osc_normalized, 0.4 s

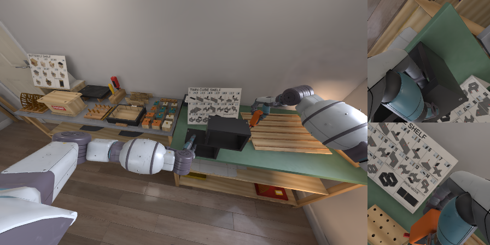R 791 -348 233, 2 1 -100, 94 34 2, 34, tips 6 29 151, 31 79 154, 7 86 155. L 600 32 136, 97 -24 -1, 1 0 100, 10, tips 22 -36 155, 29 -66 154, 6 -67 152. Base. Camera 128 14 757, 70 12 -71, 17 -99 0

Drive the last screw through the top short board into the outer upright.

[0.001, 0.002, 0.136, 0.000, 0.000, 0.000, 0.69, 0.000, 0.000, 0.000, 0.000, 0.000, 0.000, 0.000, 0.000, 0.000, 0.000, 0.000, 0.000, 0.000, 0.000, 0.000, 1.00, 0.000, 0.000, 0.000, 0.000, 0.000, 0.000, 0.000, 0.000, 0.000, 0.000, 0.000, 0.000]
